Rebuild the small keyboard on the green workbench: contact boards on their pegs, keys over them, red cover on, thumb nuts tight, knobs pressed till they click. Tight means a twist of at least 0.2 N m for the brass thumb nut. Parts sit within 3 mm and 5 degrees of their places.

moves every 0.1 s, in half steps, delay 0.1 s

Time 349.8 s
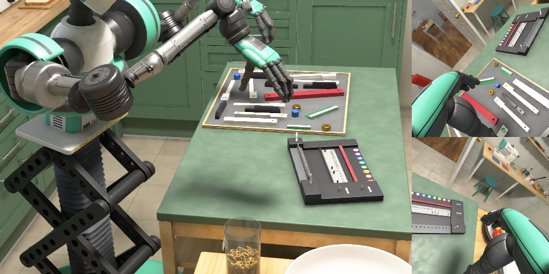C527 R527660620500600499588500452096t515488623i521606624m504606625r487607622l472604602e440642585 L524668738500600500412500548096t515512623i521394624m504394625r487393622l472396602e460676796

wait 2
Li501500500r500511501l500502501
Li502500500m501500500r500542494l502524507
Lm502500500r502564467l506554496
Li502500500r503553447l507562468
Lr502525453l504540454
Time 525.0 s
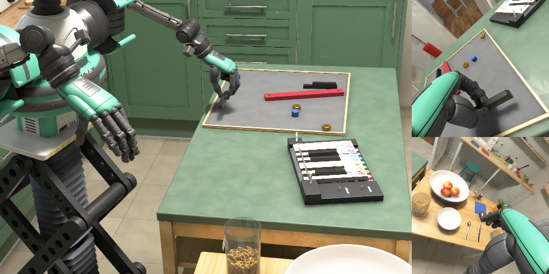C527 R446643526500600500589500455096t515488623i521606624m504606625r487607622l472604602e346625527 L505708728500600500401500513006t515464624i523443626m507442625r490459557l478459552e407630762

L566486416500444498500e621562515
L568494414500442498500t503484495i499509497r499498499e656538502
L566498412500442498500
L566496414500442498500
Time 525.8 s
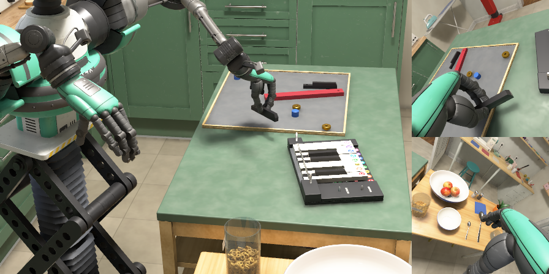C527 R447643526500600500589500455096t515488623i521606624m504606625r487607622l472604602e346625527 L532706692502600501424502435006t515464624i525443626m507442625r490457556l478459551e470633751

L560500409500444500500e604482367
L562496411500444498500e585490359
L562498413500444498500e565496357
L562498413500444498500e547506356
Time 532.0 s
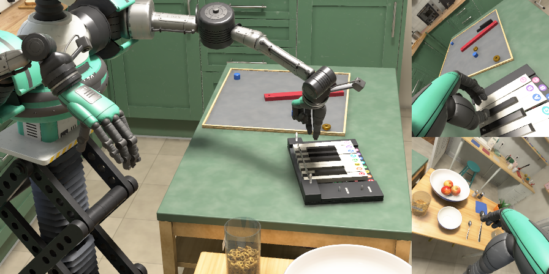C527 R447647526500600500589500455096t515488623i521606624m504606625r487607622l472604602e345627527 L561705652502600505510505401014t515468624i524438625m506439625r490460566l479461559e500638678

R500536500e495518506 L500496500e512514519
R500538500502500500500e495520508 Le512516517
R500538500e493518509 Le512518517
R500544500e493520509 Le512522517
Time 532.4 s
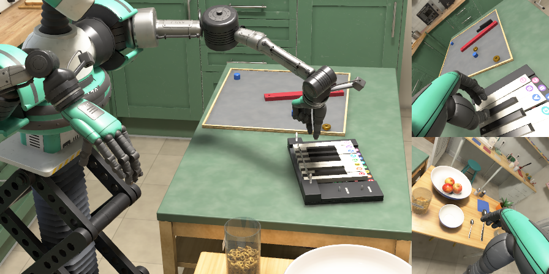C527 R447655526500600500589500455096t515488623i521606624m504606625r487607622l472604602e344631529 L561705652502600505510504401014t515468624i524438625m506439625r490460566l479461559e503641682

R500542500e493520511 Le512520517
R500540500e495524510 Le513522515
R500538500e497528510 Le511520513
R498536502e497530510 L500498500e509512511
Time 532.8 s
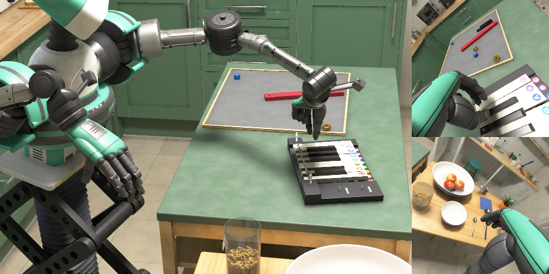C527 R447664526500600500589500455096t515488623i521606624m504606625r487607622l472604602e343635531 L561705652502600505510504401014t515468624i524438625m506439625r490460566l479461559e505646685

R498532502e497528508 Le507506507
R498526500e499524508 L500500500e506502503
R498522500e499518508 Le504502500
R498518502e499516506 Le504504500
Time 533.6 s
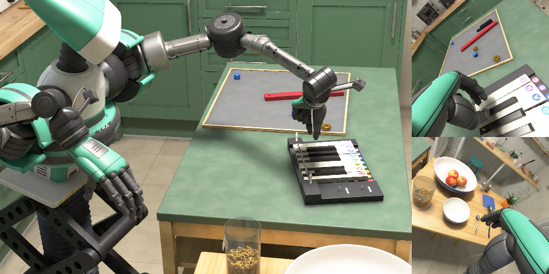C527 R447673526500600501589500455096t515488623i521606624m504606625r487607622l472604602e342643534 L561705652502600505510504401014t515468624i524438625m506439625r490460566l479461559e507648687

hold
R500502500500500500500
L500500500t500501500i500499500m500498500
L501498510t500502500i500498500m500497500e497490506
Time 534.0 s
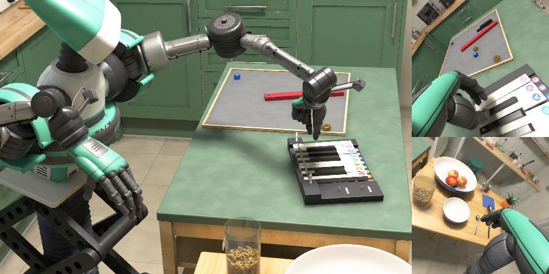C527 R446673526500600500589500455096t515488623i521606624m504606625r487607622l472604602e341643534 L561705652502600505510504401014t515468624i524438625m506439625r490460566l479461559e507648687

L504494526500502500500e494482520
R500498500 L511494557500504500500t500502500e494480540
L516496588498506500500t500501500e492486570
L520500612498506502500e486498587
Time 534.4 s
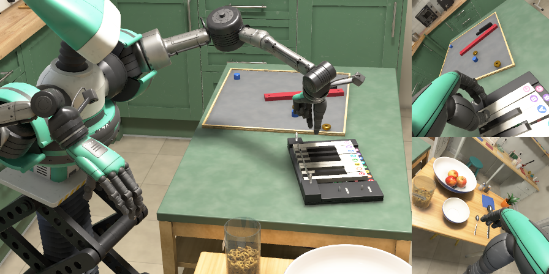C527 R446673526500600500589500455096t515488623i521606624m504606625r487607622l472604602e341642534 L563704661502600505508504400018t515470624i524436625m506436625r490460566l479461559e506645692

L523498625498508500500e482502593
L522500631500508500500
L522500633500508500500
L522498633500508500500
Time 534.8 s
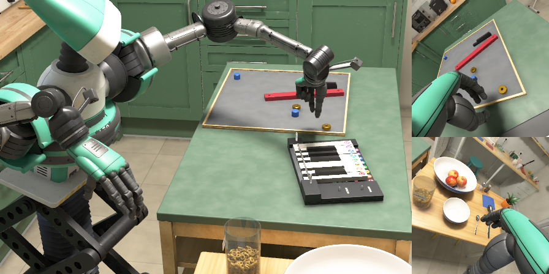C527 R447673526500600500589500455096t515488623i521606624m504606625r487607622l472604602e342643534 L568704691501600503501503400019t515470624i524436625m506436625r490460566l479461559e501646716

L522500633500510500500
L522500633500510500500
L524500633500508500500
L524500633500508500500
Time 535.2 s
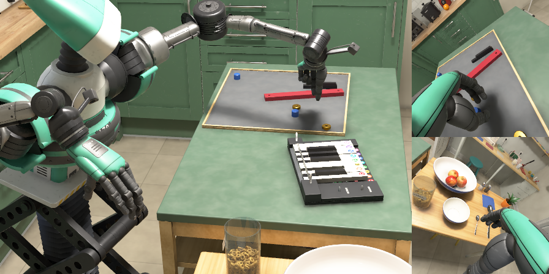C527 R447673526500600500589500455096t515488623i521606624m504606625r487607622l472604602e342643534 L572704715501600501495501400019t515470624i524436625m506436625r490460566l479461559e496650727

L522500631500508500500
L522500633500508500500
L524500633500508500500
L523504625500508500500
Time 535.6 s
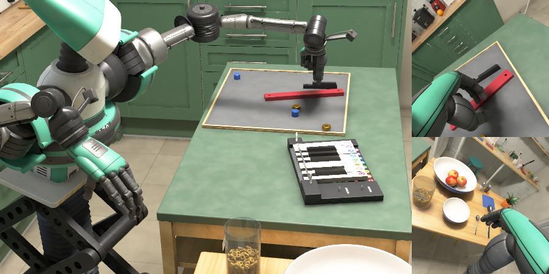C527 R447673526500600500589500455096t515488623i521606624m504606625r487607622l472604602e342643534 L577705743500600500489500401019t515470624i524436625m506436625r490460566l479461559e490654735

L520510610500508498500
L516520590500506498500
L514528570502504498500
L510530543
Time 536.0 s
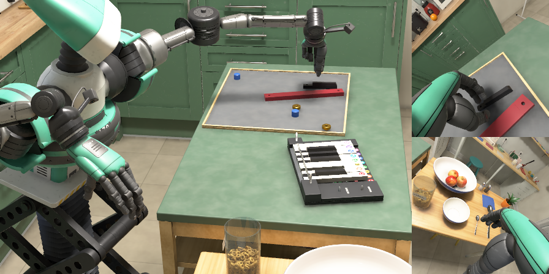C527 R447673526500600500589500455096t515488623i521606624m504606625r487607622l472604602e342643534 L581708765499600499484499401019t515470624i524436625m506436625r490460566l479461559e491656735

L506530519
L504520504
hold
hold
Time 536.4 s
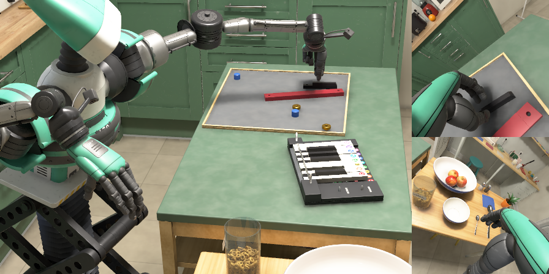C527 R447673526500600500589500455096t515488623i521606624m504606625r487607622l472604602e342643534 L582713770500600500483500401019t515470624i524436625m506436625r490460566l479461559e492659734

L500512502500502500500
L500524504
L500528504
R500500500 L502522502
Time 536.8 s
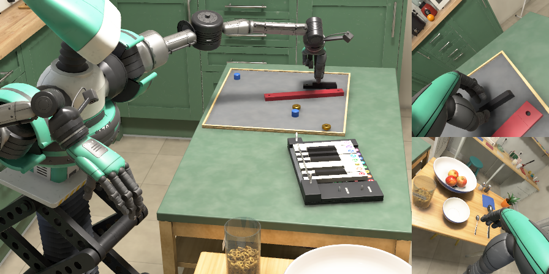C527 R447673526500600500589500455096t515488623i521606624m504606625r487607622l472604602e342643534 L582716770500600500482500402019t515470624i524436625m506436625r490460566l479461559e492660734

L500518500
L500512500
L500506500
hold
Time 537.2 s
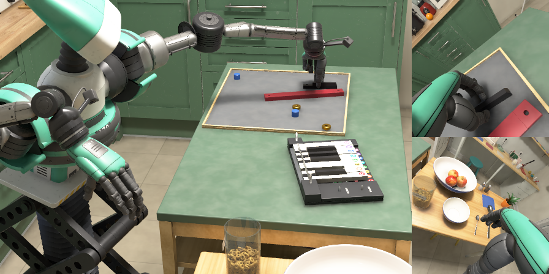C527 R447673526500600500589500455096t515488623i521606624m504606625r487607622l472604602e342643534 L582720770500600500482500402019t515470624i524436625m506436625r490460566l479461559e493661733

hold
Lt500497500i500502500m500502500
Lt500495500i500504500m500504500
Lt500495500
Lt500495500i500504500m500504500
Lt500495500i500504500m500504500
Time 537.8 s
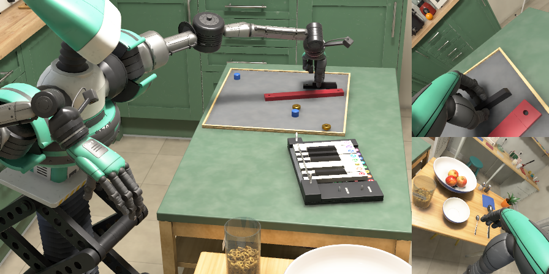C527 R447673526500600500589500455096t515488623i521606624m504606625r487607622l472604602e342643534 L582720770500600500482500402012t515466624i524439625m506439625r490460566l479461559e493661733

Lt500495500i500504500m500504500
Lt500497499i500501500m500501500
Lt501490496i499504498m499503498r500499499l500500498
Lt501484493i498507497m499506496r500500497
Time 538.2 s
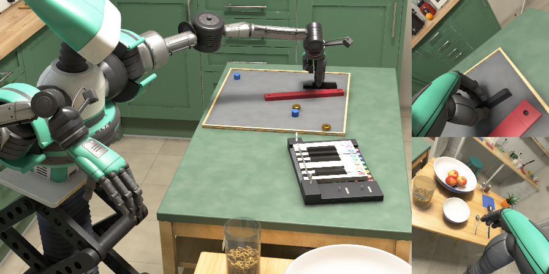C527 R447673526500600500589500455096t515488623i521606624m504606625r487607622l472604602e342643534 L582720770500600500482500402008t515464625i524441626m507441626r490460566l479461559e493661733

Lt502483493i498508497m499508496l501500497
Lt502484494r500500497
Lr500500497l501499498
Li499509497l500500498
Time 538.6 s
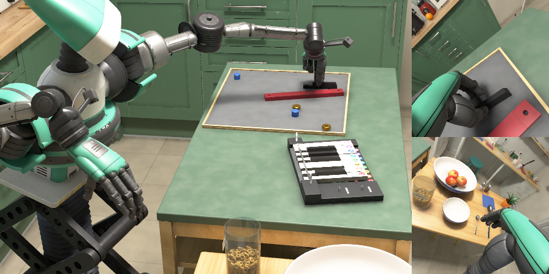C527 R447673526500600500589500455096t515488623i521606624m504606625r487607622l472604602e342643534 L582720770500600500482500402006t515462624i523441625m506441625r490460563l479461557e493661733

Lr500500497l500500498
hold
L498496500r500499497l500499498
L498480500
L499460494
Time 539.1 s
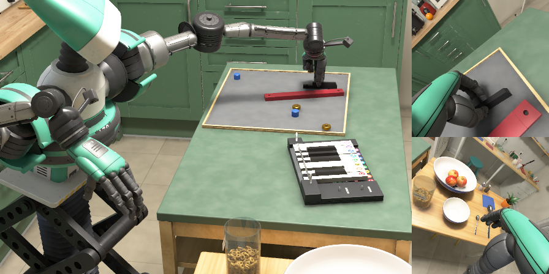C527 R447673526500600500589500455096t515488623i521606624m504606625r487607622l472604602e342643534 L582720770500600500482500402006t515462624i524442625m506441625r490460559l479460554e493661733

L497442470500498500500r500499498l500499498
L492434437
L487448402500496500500
L483472380500494500500t501485495r499499499l500499499
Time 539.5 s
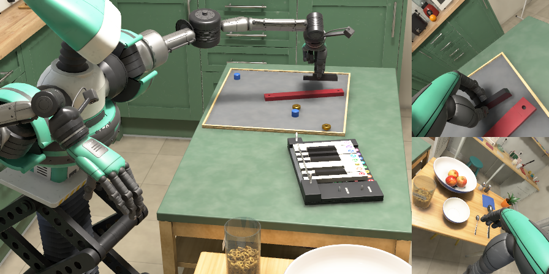C527 R447673526500600500589500455096t515488623i521606624m504606625r487607622l472604602e342643534 L581709764500600500483500401006t515462624i524442625m506441625r490459557l478459552e491658736

L482490366500494500500e509488493
L482498364500494502500e516484481
L482500362500494502500e523484470
L480502364500494502500e528486462
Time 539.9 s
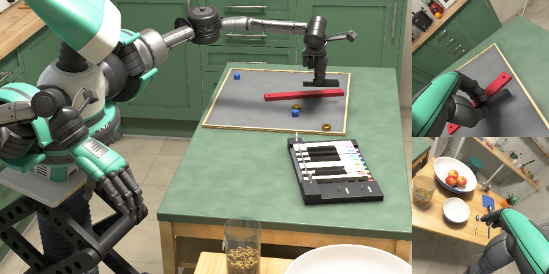C527 R447673526500600500589500455096t515488623i521606624m504606625r487607622l472604602e342643534 L577705734501600501488501401006t515463624i524442625m506442625r490458556l478458551e492655733

L480500362500494502500
L480500362500494502500
L480502362500494502500
L482502362500494500500e535486429
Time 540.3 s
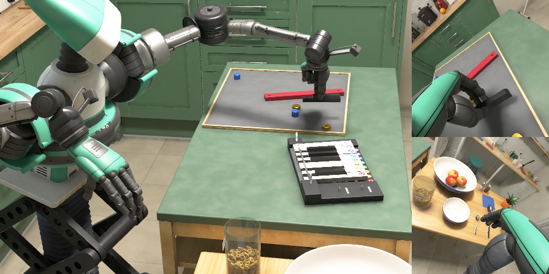C527 R447673526500600500589500455096t515488623i521606624m504606625r487607622l472604602e342643534 L573705709501600502492502400006t515463624i524442625m506442625r490458556l478458551e497653726

L482502362500494500500e533484419
L480500364500494502500
L480500364498494502500e527490404
L480502366498494500500e519486399
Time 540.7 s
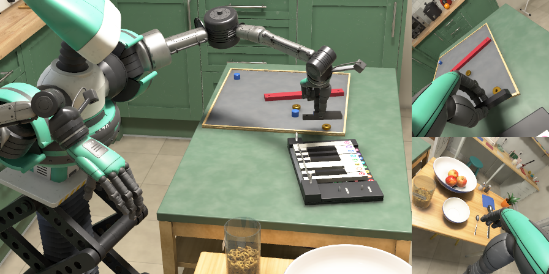C527 R447673526500600500589500455096t515488623i521606624m504606625r487607622l472604602e342643534 L569705680501600503497503400006t515463624i524442625m506442625r490458556l478458551e505650709

L480500366500494500500e514494389
L480500368500494500500e505494382
L483498376500494500500e495500383
L484498390500496500500e490512391
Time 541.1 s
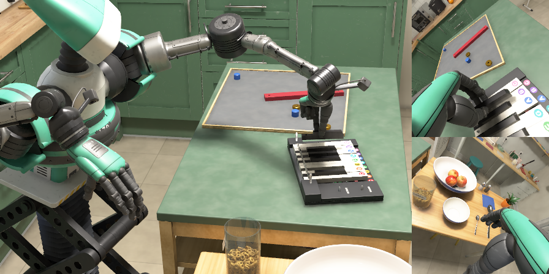C527 R447673526500600500589500455096t515488623i521606624m504606625r487607622l472604602e342643534 L565706651501600503501503400006t515463624i524442625m506442625r490458556l478458551e507648685

L486504408500496500500e482518406
L490510429e483522422
L494518455
L496522478
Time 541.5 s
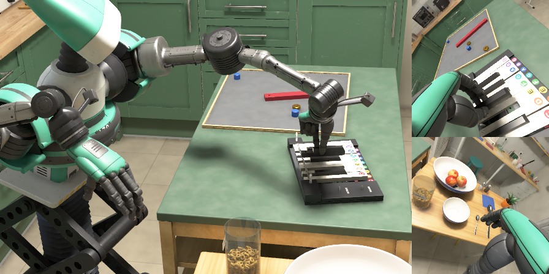C527 R447673526500600500589500455096t515488623i521606624m504606625r487607622l472604602e342643534 L562706631501600504504503400006t515463624i524442625m506442625r490458556l478458551e504652664

L499514494
hold
hold
hold
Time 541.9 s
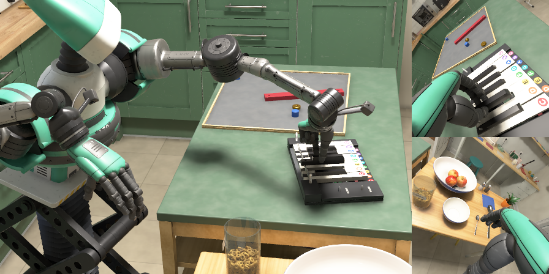C527 R447673526500600500589500455096t515488623i521606624m504606625r487607622l472604602e342643534 L562710628501600503504503400006t515463624i524442625m506442625r490458556l478458551e504654661

L500502500500496496500
L502506502503494494500
L500508502503496494500
L498508500501500494500
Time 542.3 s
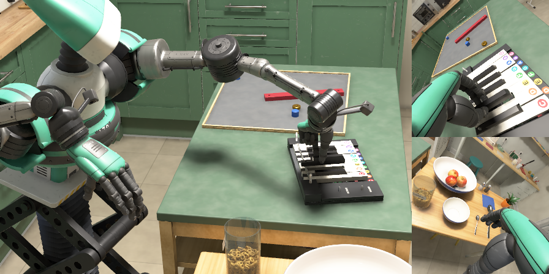C527 R447673526500600500589500455096t515488623i521606624m504606625r487607622l472604602e342643534 L562710628503600504507504400006t515463624i524442625m506442625r490458556l478458551e504655661

L498510500
L500514502500500498500
L500516502
L500516500500500502500
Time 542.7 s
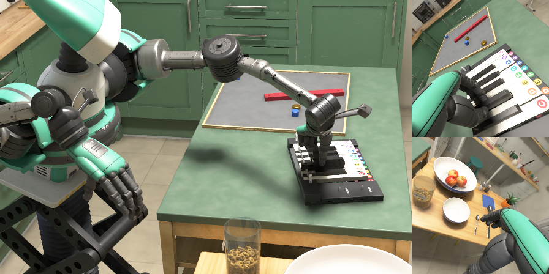C527 R447673526500600500589500455096t515488623i521606624m504606625r487607622l472604602e342643534 L562712628506600504507504400006t515463624i524442625m506442625r490458556l478458551e504655662

L500512500499500506500
L502508500499500508500
L500504500
hold
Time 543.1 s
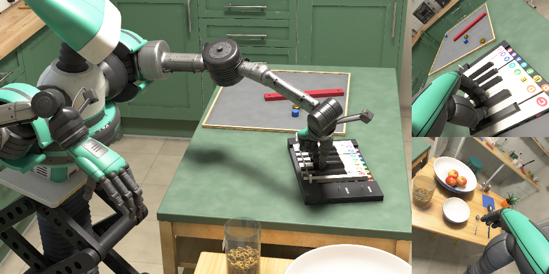C527 R447673526500600500589500455096t515488623i521606624m504606625r487607622l472604602e342643534 L562715628502600504507504400006t515463624i524442625m506442625r490458556l478458551e504658660

hold
Lt502488496i499507497m500506497r500499500
Lt501496499i500502499m500502499
Lt500501500i500499500m500499500r500501500
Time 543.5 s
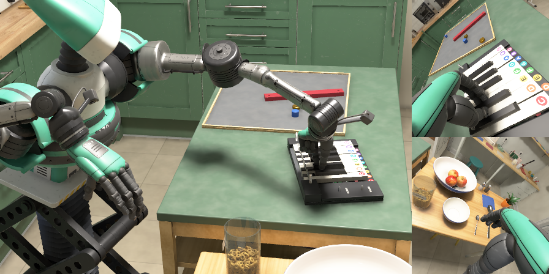C527 R447673526500600500589500455096t515488623i521606624m504606625r487607622l472604602e342643534 L562716628502600504507504400006t515463624i524442625m506442625r490458556l478458551e504658660

Lt500501500i500498500m500499500r500501500
Lt500502500i500498500m500498500
hold
hold
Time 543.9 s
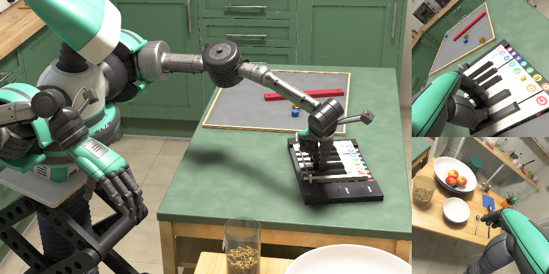C527 R447673526500600500589500455096t515488623i521606624m504606625r487607622l472604602e342643534 L562715628502600504507504400011t515466624i524440625m506439625r490458556l478458551e504658660

Lt500502500r500501502l500501502
Lr500501506l500501503
Lr500501505l501502506
Ll501501503
Lr500500502
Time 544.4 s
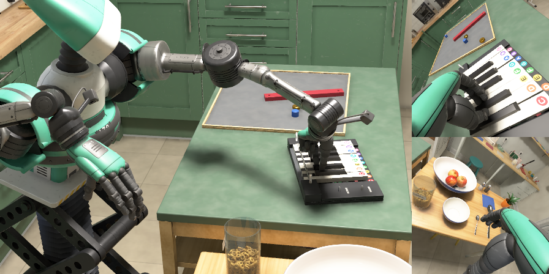C527 R447673526500600500589500455096t515488623i521606624m504606625r487607622l472604602e342643534 L562715628502600504507504400013t515467624i524439625m506439625r490460561l478460555e504658660

Lr500500502l500500502
L502498500
L504488504500502500500r500500502
L507482515500504502500r500500502
L521484538498512502500r500500502l500500501
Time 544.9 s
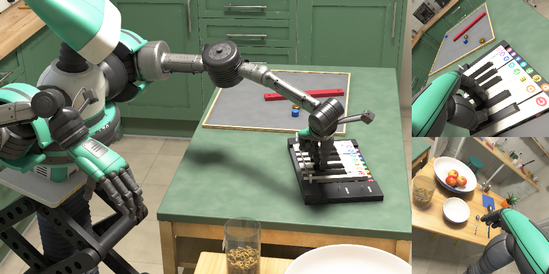C527 R447673526500600500589500455096t515488623i521606624m504606625r487607622l472604602e342643534 L563715629502600504506504400013t515467624i524439625m506439625r490460563l478460557e504657660

L536494564498522500500r500500502
L549498585498530500500e518474584
L554500593498532502500l501501501e513476583
L556498595498532502500e506484585
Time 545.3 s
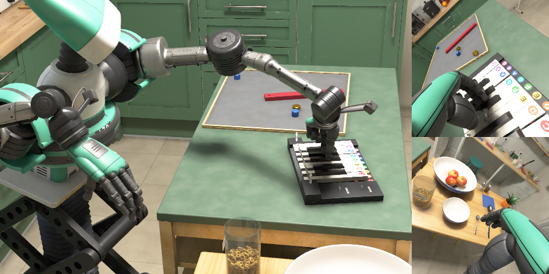C527 R447673526500600500589500455096t515488623i521606624m504606625r487607622l472604602e342643534 L569713641502600503492503400013t515467624i524439625m506439625r490460566l478460558e507653673

L554498593498532502500e501488582
L549498585498530500500e500490570
L543498576498526500500e497494560
L537500562498522500500
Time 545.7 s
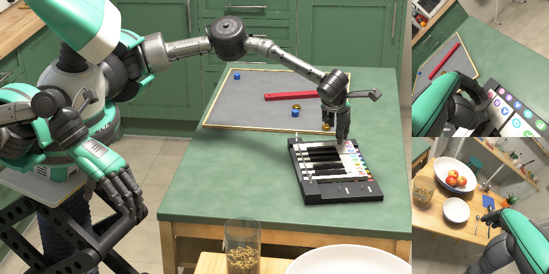C527 R447673526500600500589500455096t515488623i521606624m504606625r487607622l472604602e342643534 L581713660500600501469501405013t515467624i524439625m506439625r490460566l479461559e508650689

L530502549500516500500
L517510532500510500500
L509514517500506500500
L503510506
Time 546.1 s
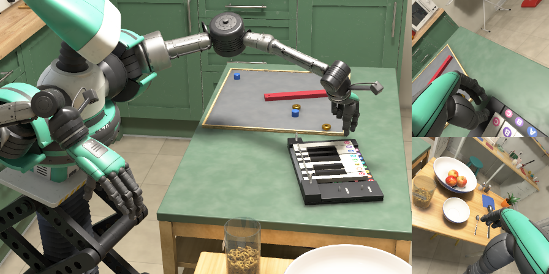C527 R447673526500600500589500455096t515488623i521606624m504606625r487607622l472604602e341643534 L587714671500600500457500410013t515467624i524439625m506439625r490460566l479461559e507651697

hold
hold
L498506500
L498516500
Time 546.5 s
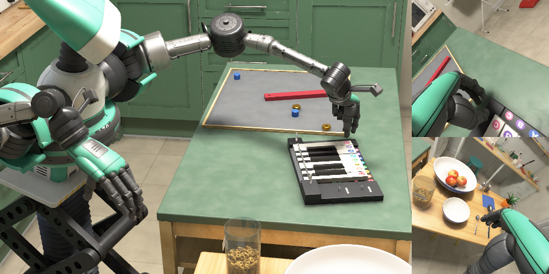C527 R447673526500600500589500455096t515488623i521606624m504606625r487607622l472604602e342643534 L587715671500600500456500410013t515467624i524439625m506439625r490460566l479461559e507652697

L498518500
L500514500
L500506496
L501500492
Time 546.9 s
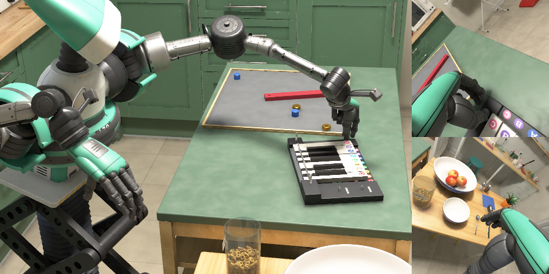C527 R447673526500600500589500455096t515488623i521606624m504606625r487607622l472604602e342643534 L587719671500600500456500410013t515467624i524439625m506439625r490460566l479461559e508653697

L499498490
L501500492
L500500496
L500498500
